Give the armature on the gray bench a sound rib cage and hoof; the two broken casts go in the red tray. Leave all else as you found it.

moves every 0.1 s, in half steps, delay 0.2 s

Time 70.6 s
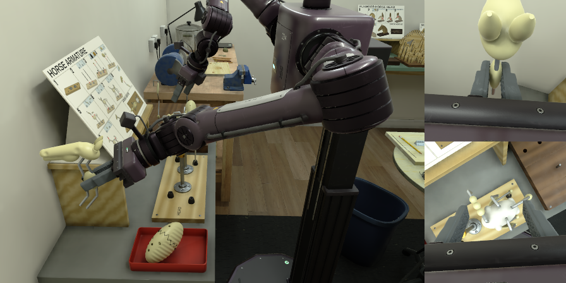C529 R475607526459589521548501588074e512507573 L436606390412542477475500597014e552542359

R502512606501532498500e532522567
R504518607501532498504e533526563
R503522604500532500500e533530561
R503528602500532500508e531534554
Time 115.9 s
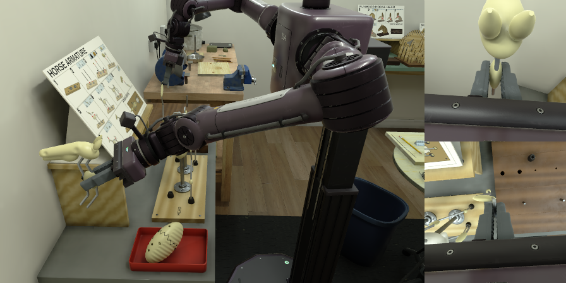C529 R460609555474596500501500600004e530534607 L436606390412542478475500597014e552542359

R509514392
R504512393
R504512395
R504512395e438472408
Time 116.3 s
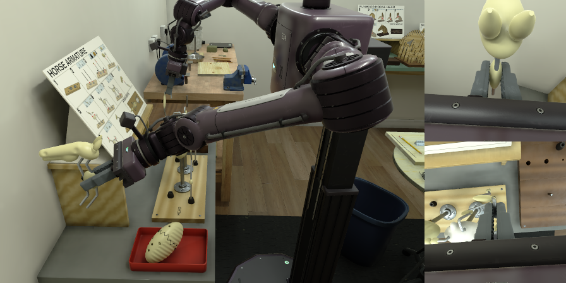C529 R463612532474597501501500600004e515528595 L436606390412542478475499597014e552542359

R503512397e448466403
R506510402e455480407
R511512414e462494419
R518512426
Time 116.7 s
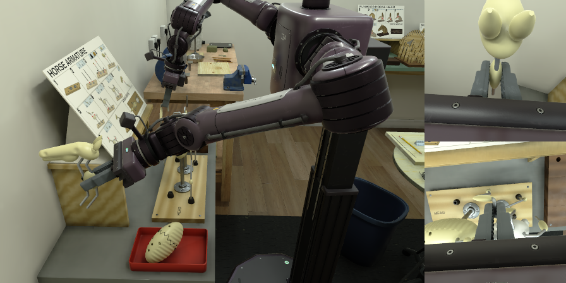C529 R463614509474597501501500600004e503523575 L436606390412542478475499597014e553542359

R523512440
R526512451500502500500
R524510457
R522508466
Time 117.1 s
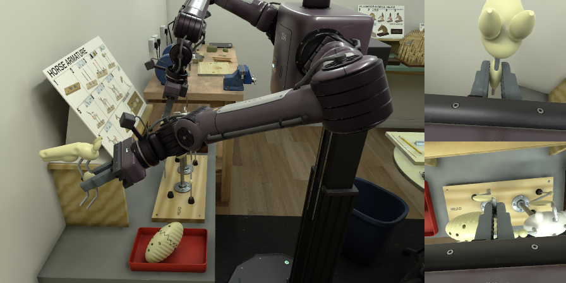C529 R466616496474597501501500600004e498523564 L436606390412542478475499597014e552542359

R513506483
hold
R503500503
hold
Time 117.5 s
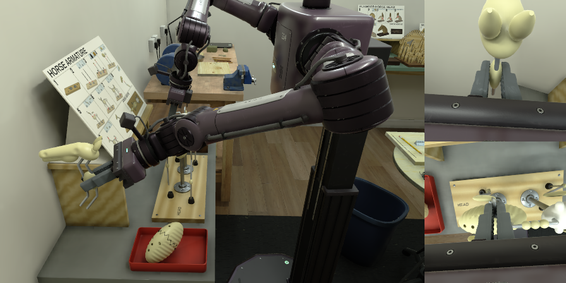C529 R470618489474597501502499600004e496524556 L436606390412542478475499597014e552542359

hold
R502502501
R508502488
R513502475499502502500e501488467
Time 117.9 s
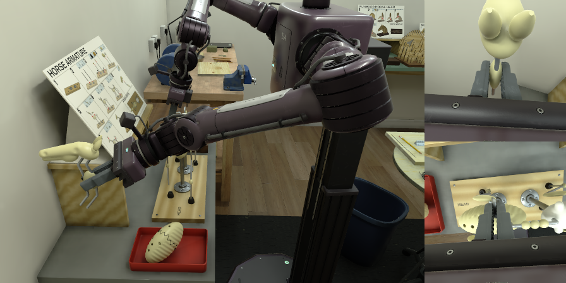C529 R470618489475597501502500600004e496524556 L436606390412542478475499597014e552542359

R516504471e505476458
R513508475e503486466
R508512486
R504514499
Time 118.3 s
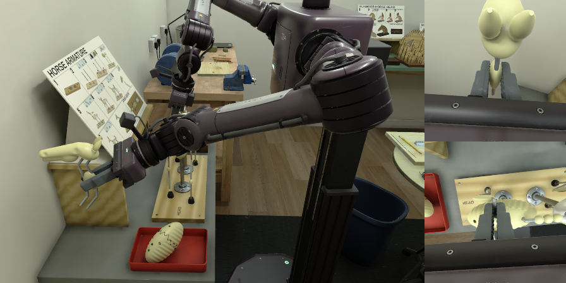C529 R472618483474596501503500600004e496521549 L436606390412542478475499597014e553542359

R503512505
R501510504
R501506502
hold
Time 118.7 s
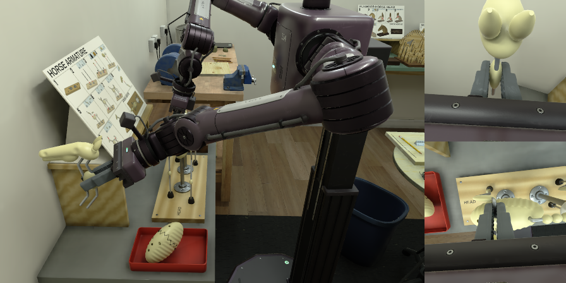C529 R472621482474597501503500600004e496522548 L436606390412542478475499597014e552542359

hold
R503502503
hold
hold
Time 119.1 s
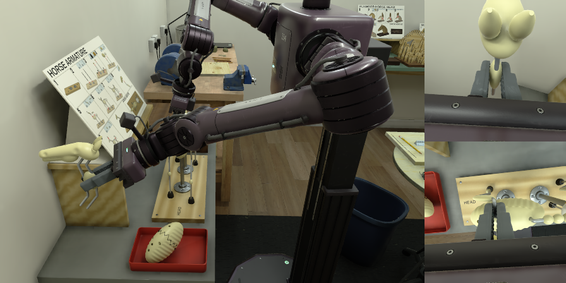C529 R472621482474597501503500600004e496523548 L436606390412542478475499597014e553542359

R501506502
R503512503
R503514503499498502500
R503512503498498501520
hold
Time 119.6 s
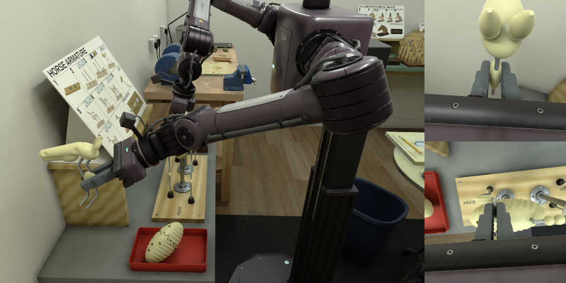C529 R472623482474596501503500600004e495524548 L436606390412542478475499597014e553542359

R501504502500500500500
hold
hold
hold
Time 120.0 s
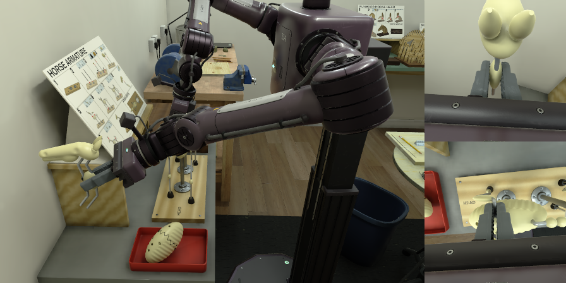C529 R472624482474597500502500600011e495524548 L436606390412542478475499597014e553542359

hold
R503500503
hold
hold
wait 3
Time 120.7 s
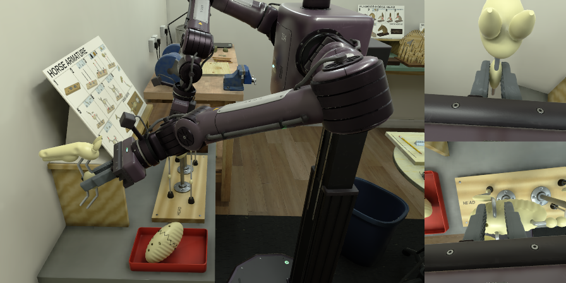C529 R472624482474596500502500600024e495524548 L436606390412542478475499597014e553542359

R503502505
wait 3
R506482500
R514462504500500500504
R523450523
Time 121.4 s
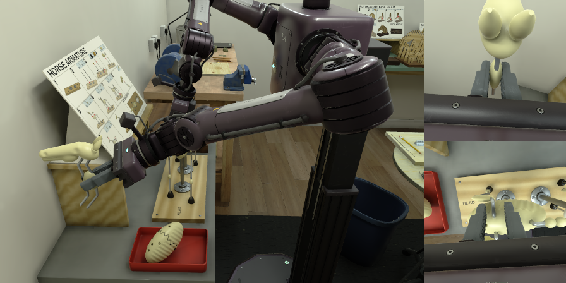C529 R472624483474596500502500600024e495524548 L436606390412542478475499597014e553542359

R531446546500500500510
R534460573e526472571
R536480595501500498515e532482589
R536488603e538494597
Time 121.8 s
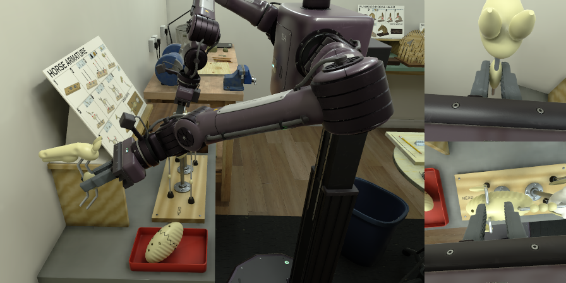C529 R477614487473596500502500600027e498519555 L436606390412542478475499597014e553542359

R534490603500498500506e545502599
R530498597e548510596
R526508586e546518583
R514524556
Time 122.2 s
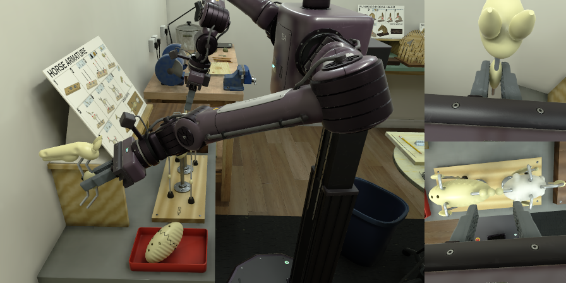C529 R485609511474596500501501600048e510517582 L436606390412542478475499597014e552542359

R499534525
R496526507
hold
hold
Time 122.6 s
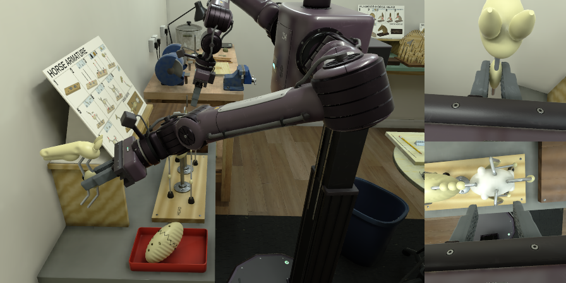C529 R487614521474597500501501600048e513522589 L436606390412541478475499597014e552542359

hold
hold
hold
hold
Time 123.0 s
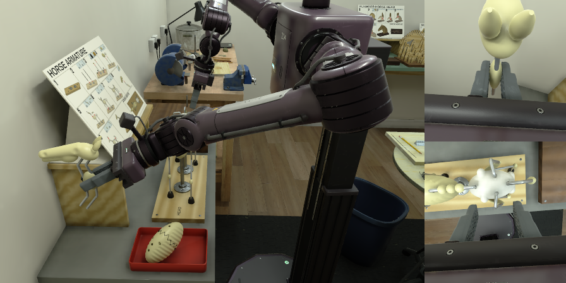C529 R486615521474597500501500600048e513522589 L436606390412542478475499597014e552542359

R499512502502506501490
R498520501501514502476
R496528501501520502500
R495532503501522502474
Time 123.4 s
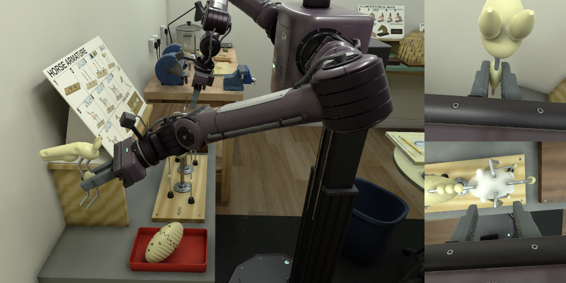C529 R486616521474596502504499600048e511522587 L436606390412542478475499597014e552542359

R495534503501516502500
R495532505
R496522505
hold
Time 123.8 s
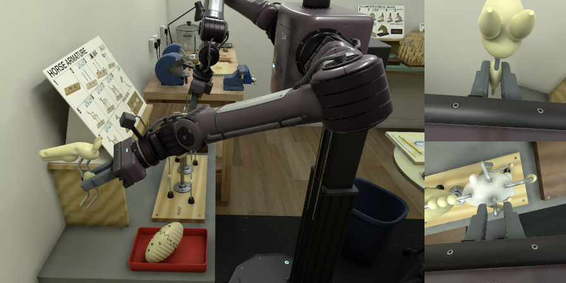C529 R485622521473596506517498599022e507524583 L436606390412542478475499597014e552542359

hold
R504500501500500500478
hold
hold
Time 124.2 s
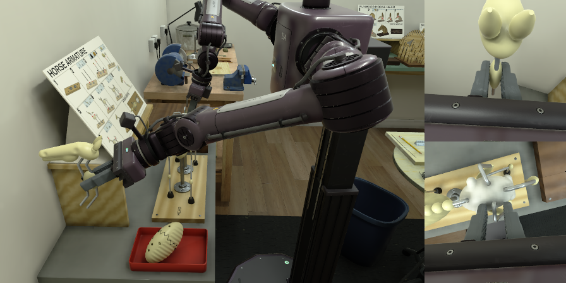C529 R484625521473596506517498598022e506526582 L436606390412542478475499597014e552542359

hold
hold
hold
hold
hold
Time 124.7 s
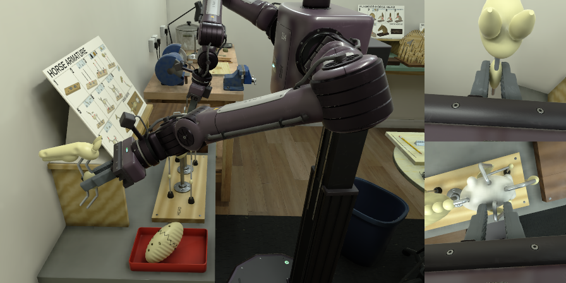C529 R484624521473596506517498598022e506526582 L436606390412542478475499597014e552542359

hold
hold
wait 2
Re503486490
Re506472487
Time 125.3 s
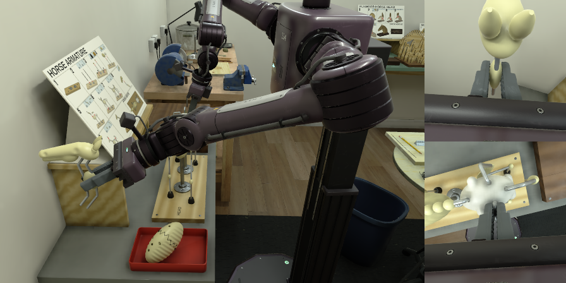C529 R484624521473596506517498598004e506526582 L436606390412542478475499597014e552542359

Re507470483
R502498501e506474485 L505500504
R503490503e507486498 L509500511504496495500
R503482503e506496508 L515500521505490489500e479494507
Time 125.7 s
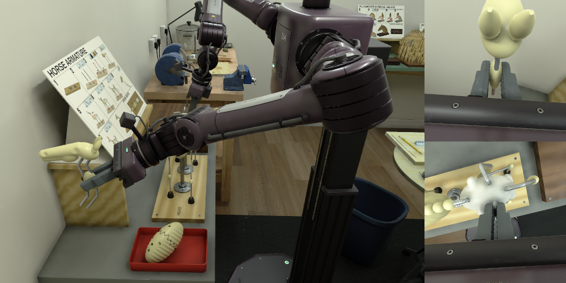C529 R484624521473596507517498598004e507520579 L436606390412542478475499597014e553542359

R501476502 L522500533509486484500e466492511
R507476506500498500500 L528502541512484480500e447486519
R522476518500490500500 L530500541510480478500e427476532
R534480526499486498500 L531500538510480478500
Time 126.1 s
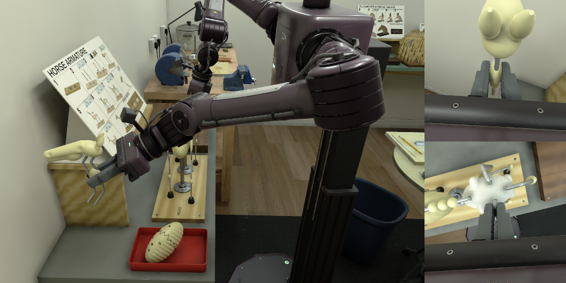C529 R484620521473596506517498598004e509518581 L439607395418551474468496595014e547541361

R528488526499490498500 L524498527508486486500
R516494523498494499500 L514498516505490491500
R512494518500494500500 L508500510502494492500
R512494516501494498500 L508502508502494494500
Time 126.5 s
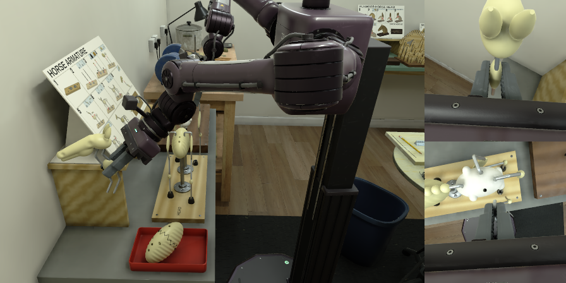C529 R489616525473596504510499600004e515518588 L444606402428563469457495590014e538537366

R514494518501496498500 L510502509504494495500
R514494518500496500500 L509500511504496495500
R516496511498492499500e510544532 L511498511502496494500
R513496512e497596543 L511500511502496494500
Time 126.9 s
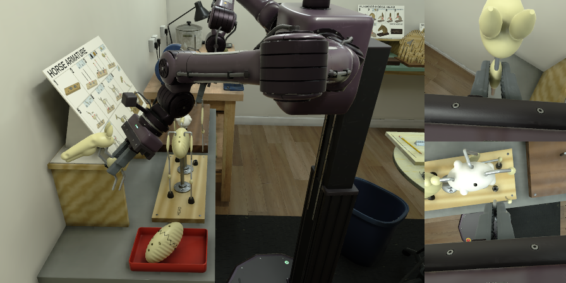C529 R491614529474597502506499600004e520519594 L446607404433567467452495588014e533535369

R501496542e524598556 L513500520505492491500
R491494578e575558566 L524500535509484484500e460468539
R479492592e592526556 L533500546512478478500e454454554
R458492584500498500500e571514536 L536498551512476478500e457452559
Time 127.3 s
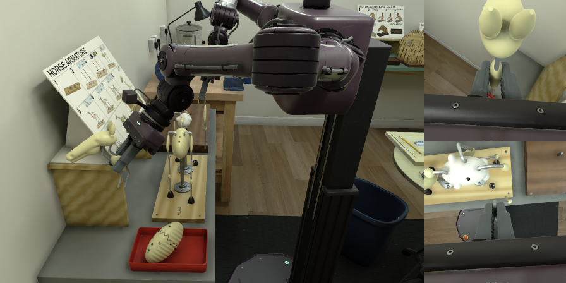C529 R493613534474597501502500600004e524535604 L448606406439572467448495585014e530533372

R437494572e537508516 L534498551512474480500e460454564
R424496560 L530500550511472482500e463452569
R419496555 L526500551510470486500e467452574
R419494553 L523500552509468490500e472456579
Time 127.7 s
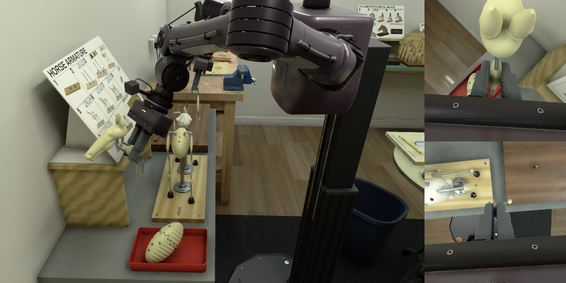C529 R482611555475597500501500600004e540540614 L456606419459584464431497572014e519521388

R423494554501500502500 L524498556506466493500e475460582
R423494556 L522496556505466495500e479464585
R423492556 L520498557503466497500e483470585
R421492553 L518498555502466499500e489474586
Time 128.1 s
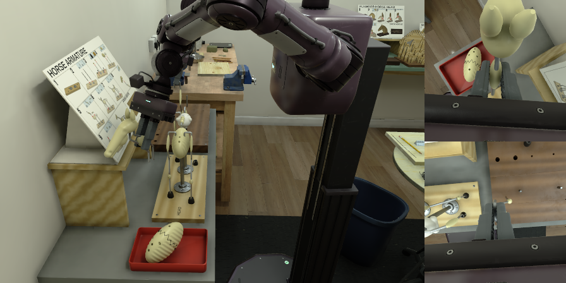C529 R465610565475597500501500600004e539539613 L460606430473588461417499555014e514514401

R420494551 L516500554502466501500e493478585
R420494551 L516498554504466501500e498482582
R420494551 L518500557504466499500e501488581
R422494551 L517500561502466499500e502494583
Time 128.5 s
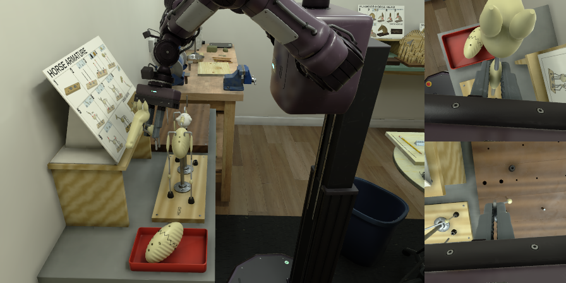C529 R445609580475597500501500600004e529535608 L464605445487590458404499528014e512507424

R423496545 L515502568502472501500e504498586
R427506538 L511506573502482501500e501508579
R435516526 L509508567500490500500e497518565
R442524513 L505508551500496500500e497520549
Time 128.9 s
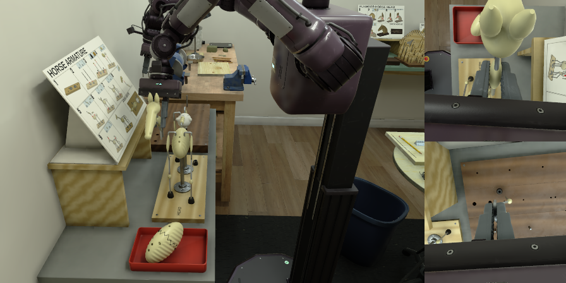C529 R429608591475597500501500600004e520533601 L466605457496590457400499507014e513505437

R453526504 L504508530
R465524499 L504504509
R481516495
R497508495
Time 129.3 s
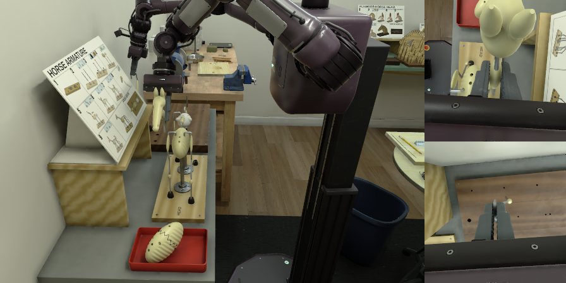C529 R416613596475597500501500600004e508535590 L467606470498590457400499502014e512509448

hold
hold
hold
R503500497
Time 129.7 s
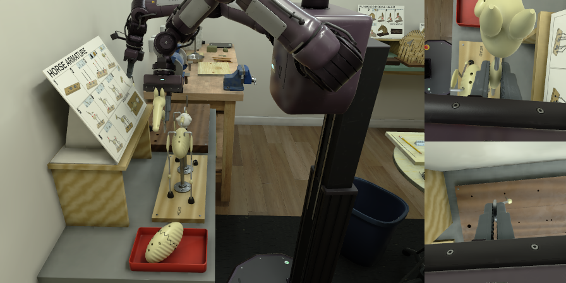C529 R413615595474597501501499600004e505537587 L467606470498591458400499502014e512509448

hold
L502502492
L503502490
hold
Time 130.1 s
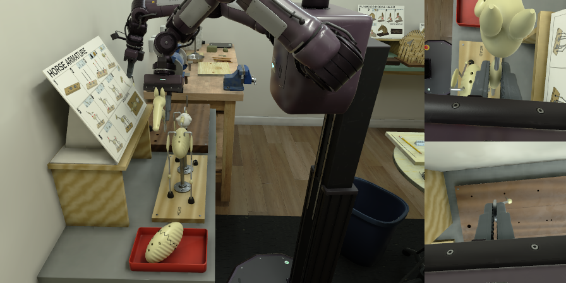C529 R412615595474597501501500600004e505537587 L467606470498590457400499503014e512509448

hold
hold
R499508498 L521502498500498500500
R493516496 L541504495
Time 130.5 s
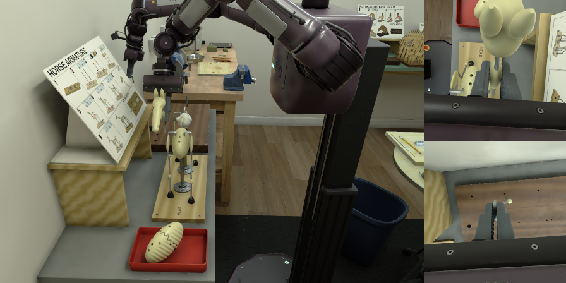C529 R412615595474597501501500600004e505537587 L467606469498590457400499503014e512509447

R494520492 L548506492
R500518494 L550510493e508488492
R503516497499500502500 L536518495500498500500e509490505
R504512499 L519522499e501500511
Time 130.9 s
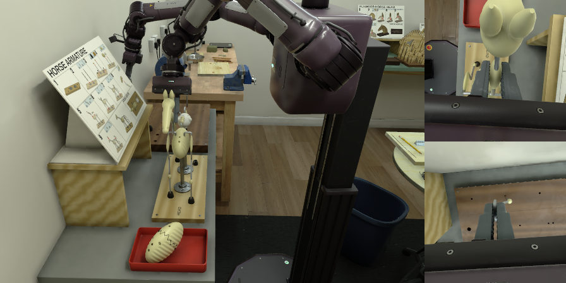C529 R410619595474597501501500600004e503540585 L476608468498591458400499502014e513506443

R506510500 L508520500e497506510
R504510499 L502518499
L501514496
L503514497
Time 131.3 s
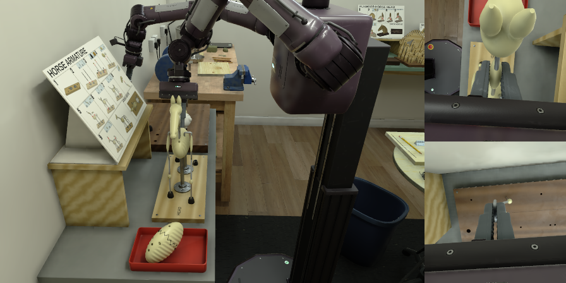C529 R410621595474596500501500600004e503541585 L478612468499590457400499501014e513507445

L504518499
L505518505
L504516509
hold
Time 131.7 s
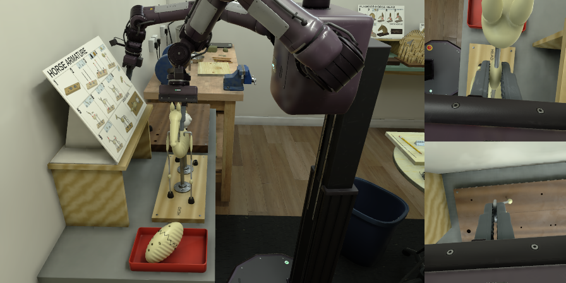C529 R410621594474596501501499600004e503541585 L478613467499590456400499500014e512508445

hold
hold
hold
L503502513
L505490514
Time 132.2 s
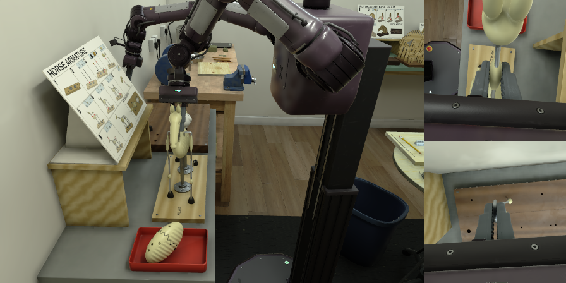C529 R411621594474596501501500600004e503541585 L478614466499590456400499500014e512508445

L504480509
L504476501
L505484495
R506498493
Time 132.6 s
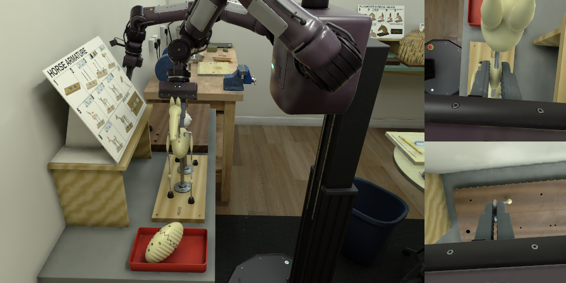C529 R410622596474596500501500600004e503541585 L478610469499590457400499501014e514506445

hold
hold
hold
hold
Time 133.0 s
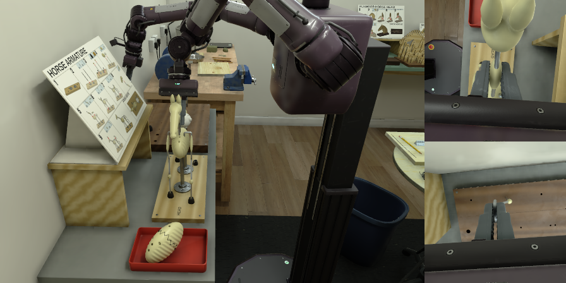C529 R410621595474596501501500600004e503541585 L478609468499591458400499501014e514505444

L504500501
hold
hold
hold
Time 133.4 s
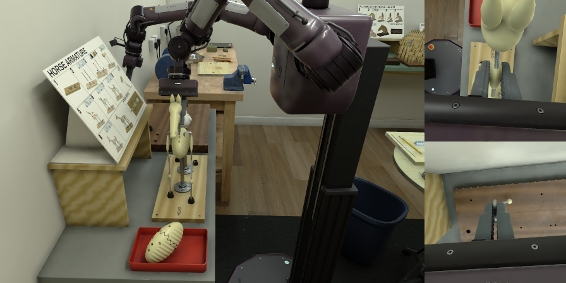C529 R410621595474596500501500600004e503541585 L478609469499590457400499501014e514505444

L504498495494500500500
L504496493487500501500
L504504495487502501500
R505502497 L503518497492502500500
R505512497 L504520495
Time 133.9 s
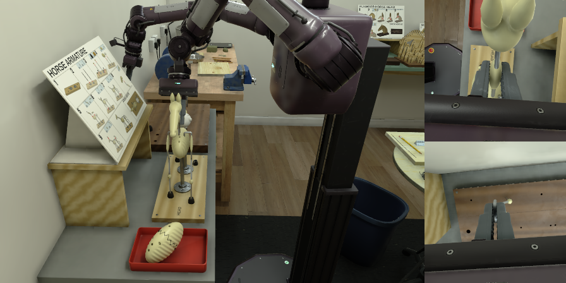C529 R410621595474597501501500600004e503541585 L478608468499588453400499501014e515506448

R505522495 L504516495
R505526495500502500500 L503514497
R505526495500502500524 L502514499
R505516495 L504514499
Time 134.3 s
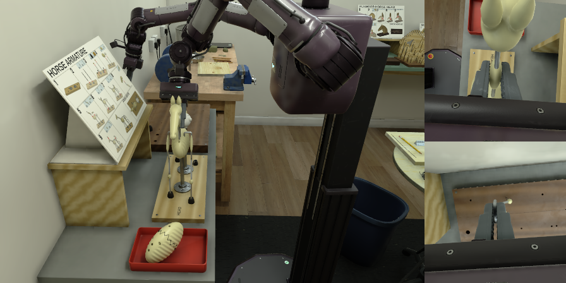C529 R411624595474596500501500600004e503542585 L478612468499587450400499502014e514508450

L504512499
hold
hold
R505500497 L503502497
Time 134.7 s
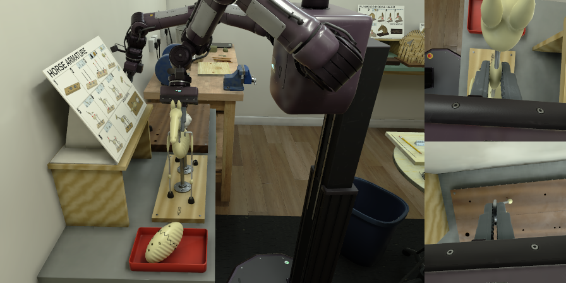C529 R410628595474596501502500600011e503544585 L478615468499587450400499502014e512510451

hold
hold
hold
hold
hold
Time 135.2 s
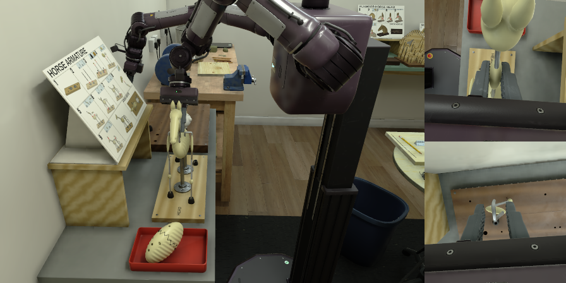C529 R411628595474597500502500600028e503544585 L478615468499587450400499502014e512510451

R506498493
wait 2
R507498498 L502502499
R511482499 L502506499
R517468498 L502512499
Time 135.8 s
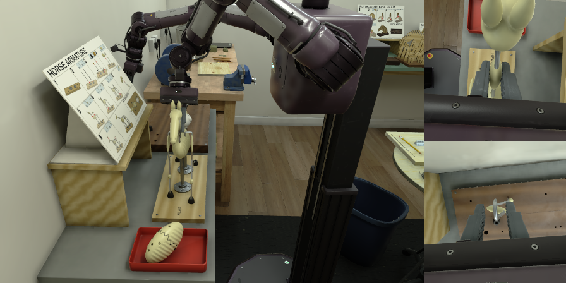C529 R411627594474597501502500600028e503544586 L478615468499587450400499502014e512510451

R537468500499500504500 L504514499
R560478500500500508500 L504514499498500499520
R577506498501502513500 L504508499
R584536496500506516500
